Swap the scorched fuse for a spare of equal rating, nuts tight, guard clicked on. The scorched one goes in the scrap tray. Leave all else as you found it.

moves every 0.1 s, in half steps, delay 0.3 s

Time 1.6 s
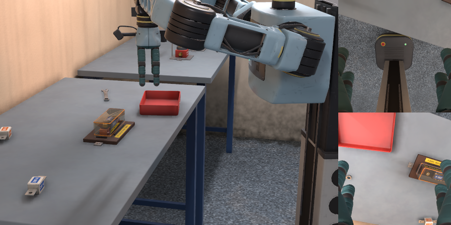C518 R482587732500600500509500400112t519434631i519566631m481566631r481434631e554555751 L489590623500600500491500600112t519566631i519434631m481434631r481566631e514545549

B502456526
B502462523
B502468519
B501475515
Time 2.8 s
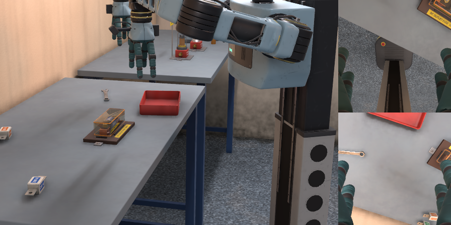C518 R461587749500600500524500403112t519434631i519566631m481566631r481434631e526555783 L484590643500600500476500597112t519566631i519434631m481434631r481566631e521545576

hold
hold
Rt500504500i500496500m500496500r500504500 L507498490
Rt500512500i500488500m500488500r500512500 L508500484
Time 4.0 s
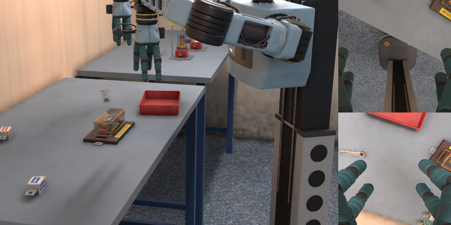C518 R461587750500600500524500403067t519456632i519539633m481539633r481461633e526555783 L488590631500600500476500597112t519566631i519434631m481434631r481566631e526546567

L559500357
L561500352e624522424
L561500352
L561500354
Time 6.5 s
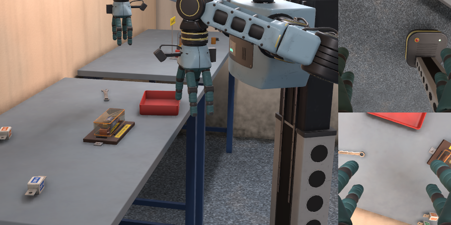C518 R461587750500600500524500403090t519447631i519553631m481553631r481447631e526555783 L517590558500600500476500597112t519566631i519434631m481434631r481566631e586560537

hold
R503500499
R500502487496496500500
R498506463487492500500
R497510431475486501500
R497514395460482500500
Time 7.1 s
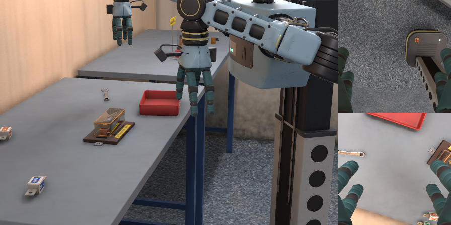C518 R461587749500600500524500403090t519447631i519553631m481553631r481447631e526555783 L517590558500600500476500597112t519566631i519434631m481434631r481566631e586560537

R500514359446478500500
R506510324432478497500
R515500293419480493500
R521484271404488485500
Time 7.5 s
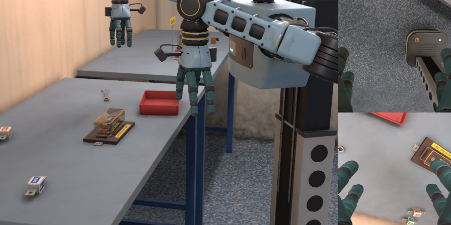C518 R460589737501599486531486406090t519447631i519553631m481553631r481447631e525554782 L517590558500600500476500597112t519566631i519434631m481434631r481566631e586560537

R525466259395500476500
R521448259389518466500
R505438272391536454500
R480442295398556440500e442516460
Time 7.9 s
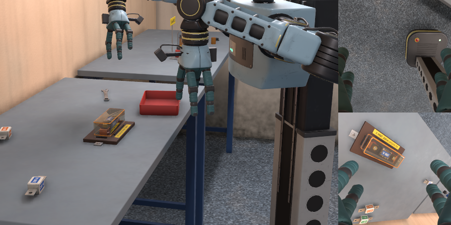C518 R462589703509583446538446425090t519447631i519553631m481553631r481447631e519552779 L517590558500600500476500597112t519566631i519434631m481434631r481566631e586560537

R445460329412576426500e443522458
R403490373431596420500e446528457
R362518423454612418500e452524458
R336542478481622423500
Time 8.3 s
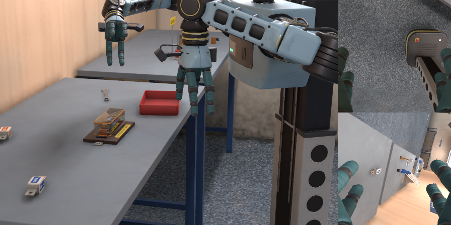C518 R463579665510537408508407464090t519447631i519553631m481553631r481447631e510552773 L517590558500600500476500597112t519566631i519434631m481434631r481566631e586560537

R336564527504622426500e467500463
R366586562524616425500e472492466
R413606584539604419500e473490464
R467618591550588413500e477482466 L501498503
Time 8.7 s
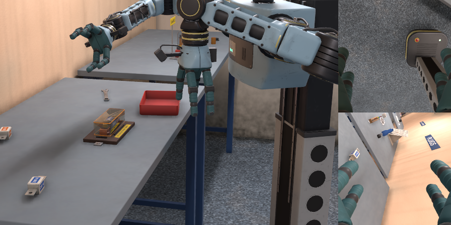C518 R439580652464518408455411500090t519447631i519553631m481553631r481447631e502555766 L517590558500600500476500597112t519566631i519434631m481434631r481566631e586560537

R520618593556570412500e478482464
R565606584558554411500e480480465
R598586576558538413500e481480466
R617564566554526415500e483480467
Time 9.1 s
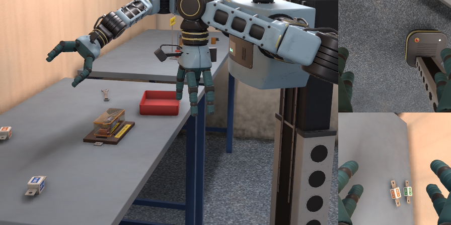C518 R424598665438556445426436518090t519447631i519553631m481553631r481447631e498553761 L517590558500600500476500597112t519566631i519434631m481434631r481566631e586560537

R622540555549516421500e483484467
R614520544541508431500e486484470
R599506534532502440500e488486474
R580498527525500454500
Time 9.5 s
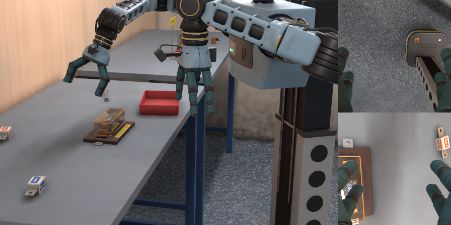C518 R439613678465591479407469522090t519447631i519553631m481553631r481447631e496550756 L517590558500600500476500597112t519566631i519434631m481434631r481566631e586560537

R555496519516498468500
R532496512510498480500
hold
R507498504
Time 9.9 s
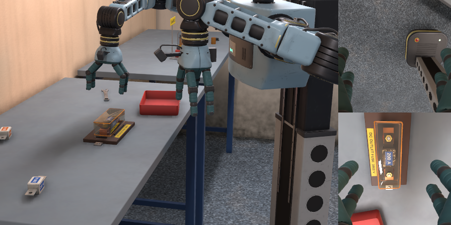C518 R454614684494600497402495521090t519447631i519553631m481553631r481447631e494548753 L517590558500600500476500597112t519566631i519434631m481434631r481566631e586560537

hold
hold
hold
hold
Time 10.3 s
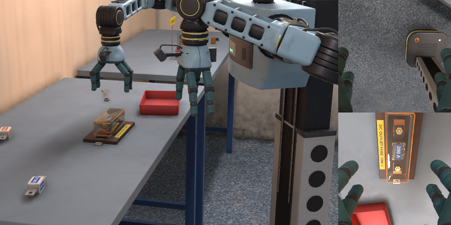C518 R457614685500600500402500520090t519447631i519553631m481553631r481447631e494548752 L517590558500600500476500597112t519566631i519434631m481434631r481566631e586560537

hold
R501500503
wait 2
R496518500499502502500t500506500i500495500m500495500r500505500
R490540497
R488564496500504500500t500506500
R488578496500504500500t500501500i500499500m500499500r500501500
R492582498t500509500i500487500m500487500r500513500
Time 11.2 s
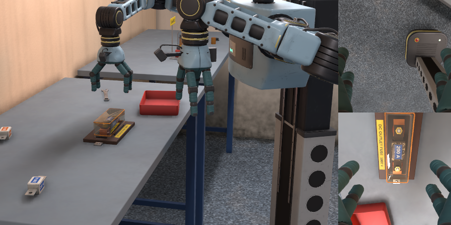C518 R457615685500600500402500520086t519449631i519551631m481551631r481449631e494548752 L517590558500600500476500597112t519566631i519434631m481434631r481566631e586560537

R496578500499504502500t500501500i500497500m500497500r500503500
R499568502t500508500i500488500m500488500r500512500e489524486
R502558501t500497500i500503500m500503500r500497500e491518487
R502550501
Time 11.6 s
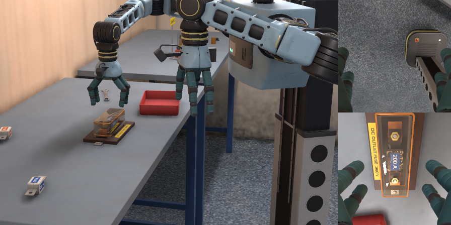C518 R455628684501600500402500522072t519456631i519544631m481544631r481456631e491552749 L517590558500600500476500597112t519566631i519434631m481434631r481566631e586560537

R502544501
R502538501
R501532503
hold
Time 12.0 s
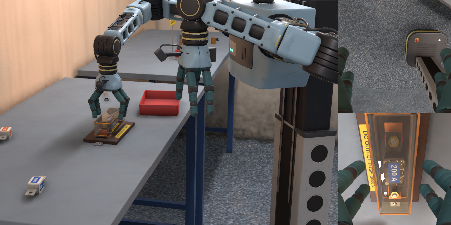C518 R454637684500600500403500523073t519455631i519544631m481544631r481456631e490556747 L517590558500600500476500597112t519566631i519434631m481434631r481566631e586560537

R503510504
hold
hold
R502500501
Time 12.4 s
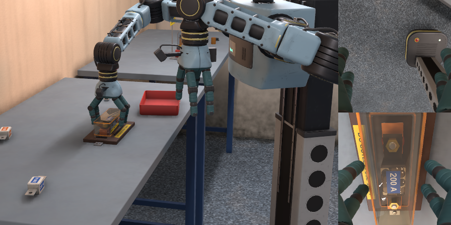C518 R454642684500600500403500523075t519454631i519545631m481545631r481455631e489558747 L517590558500600500476500597112t519566631i519434631m481434631r481566631e586560537

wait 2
Rt500506500i500495500m500495500r500505500
Rt500512500i500489500m500489500r500511500
Rt500512500i500489500m500489500r500511500
Rt500511500i500489500m500489500r500511500
Rt500499500i500495500m500495500r500505500
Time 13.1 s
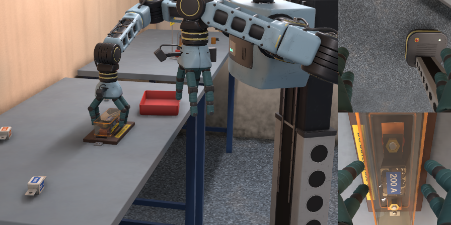C518 R454643684500600500403500523073t519455631i519545631m481545631r481455631e489559747 L517590558500600500476500597112t519566631i519434631m481434631r481566631e586560537

Rt500499500i500495500m500499500r500500499
Rt500518496i500474493m500474493r500526493
Rt500536487i500452477m500452477r500549477
Rt500546477i500441458m500441458r500561458
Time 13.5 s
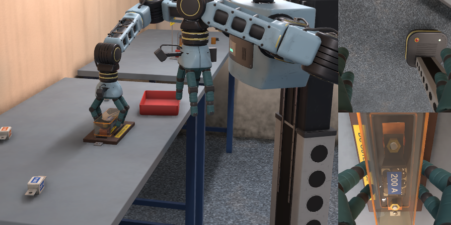C518 R455643684500600500403500523053t519465631i519534632m481535632r481465632e489559747 L517590558500600500476500597112t519566631i519434631m481434631r481566631e586560537

R502498501502498501500t500543480i500443462m500443462r500559462
Rt500540482i500445465m500445465r500556465
R501496503t500538484i500447469m500447469r500553469
R501494503t500536486i500449471m500449472r500552472
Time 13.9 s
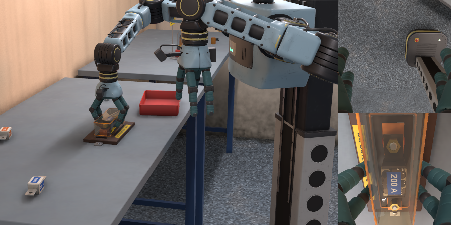C518 R455643684500600500403500523049t519467630i519532631m481532631r481467631e489559747 L517590558500600500476500597112t519566631i519434631m481434631r481566631e586560537

R501490503t500535487i500450473m500450474r500550474
R501484503t500534487i500451474m500451474
R501472503t500534488i500452475m500452475r500549476
R502454501
R506436501
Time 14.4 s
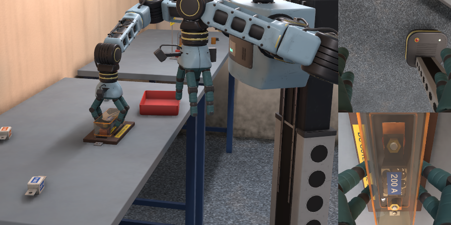C518 R455643684500600501403499523049t519467630i519532631m481532631r481467631e489559746 L517590558500600500476500597112t519566631i519434631m481434631r481566631e586560537

R518424500
R554438496t500533488i500453476m500453476r500548477e514470521
R595466494e518474527
R615496493
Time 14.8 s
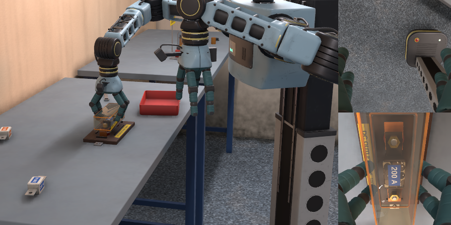C518 R455637684499600500403499523049t519467630i519532631m481532631r481467631e490556748 L517590558500600500476500597112t519566631i519434631m481434631r481566631e586560537

R617518494
R604532494
R586540494499500497500
R566544498
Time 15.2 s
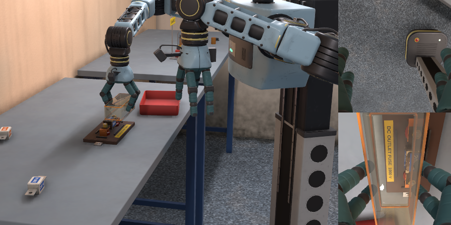C518 R466630683499600500403499522049t519467630i519532631m481532631r481467631e493552752 L517590558500600500476500597112t519566631i519434631m481434631r481566631e586560537

R550546498
R534546499e492514489
R522544500
R513540502
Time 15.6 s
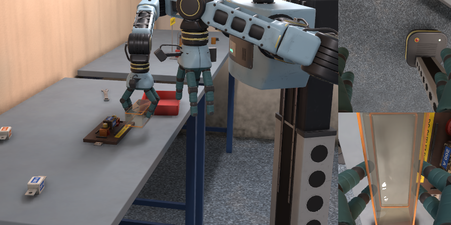C518 R480635682499600501403499522049t519467630i519532631m481532631r481467631e493554753 L517590558500600500476500597112t519566631i519434631m481434631r481566631e586560537

R506534501
R504522502
hold
R501502503
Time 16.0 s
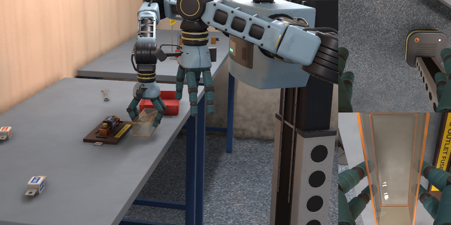C518 R485643682500600501403500522049t519467630i519532631m481532631r481467631e492557751 L517590558500600500476500597112t519566631i519434631m481434631r481566631e586560537

hold
hold
Rt500517496i500473492m500473492r500527492
Rt500500499i500499500m500500501r500500501
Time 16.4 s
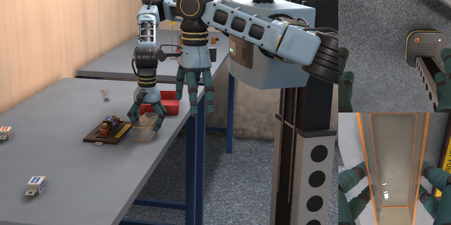C518 R485646682500600500403500522049t519467630i519532631m481532631r481467631e491558751 L517590558500600500476500597112t519566631i519434631m481434631r481566631e586560537

Rt500498500i500502500m500502500r500498500
Rt500496500i500504500m500504500r500496500
Rt500495501i500507500m500506500r500495500
Rt500494501i500507500m500506500r500495500
Rt500497501i500504500m500504500r500497500
R502500501
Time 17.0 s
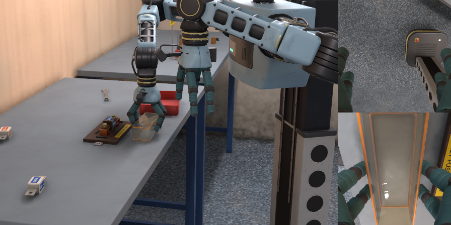C518 R485646682500600500403500522056t519463630i519536631m481536631r481464631e491558751 L517590558500600500476500597112t519566631i519434631m481434631r481566631e586560537

Rt500501500
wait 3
R502484501
R502458501
R488430510500508500500
R467412526500520500500
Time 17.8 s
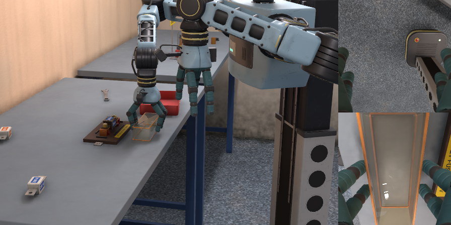C518 R485646682500600500403500522064t519460631i519540631m481540631r481460631e491558751 L517590558500600500476500597112t519566631i519434631m481434631r481566631e586560537

R438418547500534500500
R412442563500544500500e530484542
R401472571500550500500e524492532
R403496568500554500500
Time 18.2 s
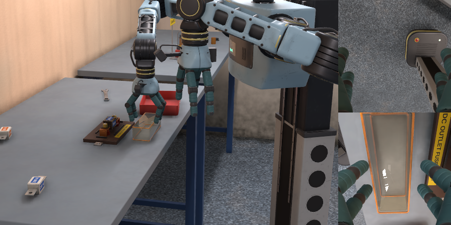C518 R483637683500600500403500526064t519460631i519540631m481540631r481460631e493555754 L517590558500600500476500597112t519566631i519434631m481434631r481566631e586560537

R420514556500552500500
R443530541502548501500
R467532526502536501500
R485524512502522501500
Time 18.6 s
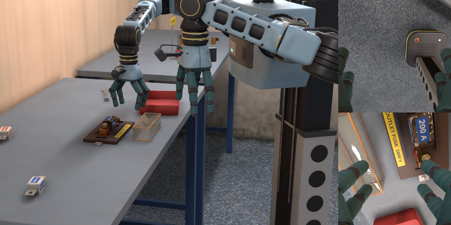C518 R468630693500600500413500550064t519460631i519540631m481540631r481460631e498553760 L517590558500600500476500597112t519566631i519434631m481434631r481566631e586560537

hold
hold
hold
hold
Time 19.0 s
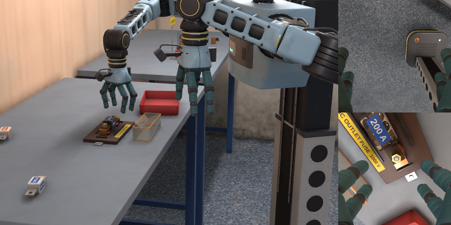C518 R461635698501600500427500568064t519460631i519540631m481540631r481460631e498555761 L517590558500600500476500597112t519566631i519434631m481434631r481566631e586560537

R502504501499500502500t500512500i500488500m500489500r500512500
R501508503
R503510504t500512500i500488500m500488500r500512500
R503510504t500512500i500488500m500488500r500512500
R502510501t500512500i500487500m500487500r500512500
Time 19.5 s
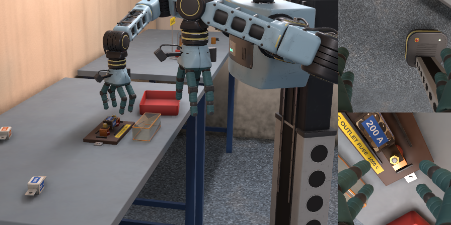C518 R460635698500600500428500569054t519466631i519536632m481536632r481465631e497555760 L517590558500600500476500597112t519566631i519434631m481434631r481566631e586560537

R502510501t500501499i500497499m500497499r500503499
R502510501500502500500t500505499i500491498m500491498r500509498
R502508501t500501500i500497499m500497499r500502499
R502508501t500507499i500491498m500491498r500508498
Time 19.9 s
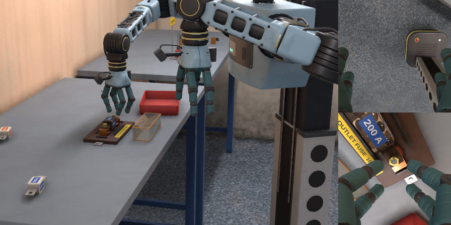C518 R460637698500600500428500569025t519480631i519522632m481522632r481479631e497556761 L517590558500600500476500597112t519566631i519434631m481434631r481566631e586560537

R502508501t500508497i500488496m500488496r500512496
R502508501t500501500i500499500m500499500r500501500
R502508501t500503500i500495499m500495499r500505499
R502506501t500498502i500502502m500502502r500497502
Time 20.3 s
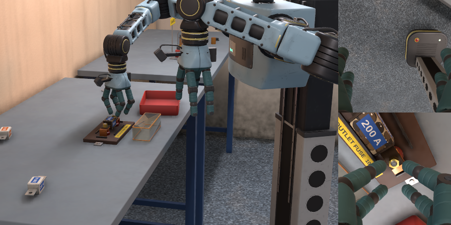C518 R460639698500600500429500570016t519484630i519516630m481516630r481484630e497557760 L517590558500600500476500597112t519566631i519434631m481434631r481566631e586560537

R502506501t500503499i500495499m500495499r500505499
Rt500497501i500506502m500505502r500495502
Rt500497501i500507502
Rt500496502
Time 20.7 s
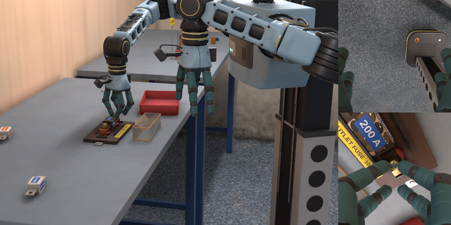C518 R460640698500600500429500570010t519486630i519512629m481512629r481488629e497557760 L517590558500600500476500597112t519566631i519434631m481434631r481566631e586560537

Rt500498501i500503501
Rt499500500i500500501
Rt500501499i500499500
Rt500506499i500494499m500495500r500504500
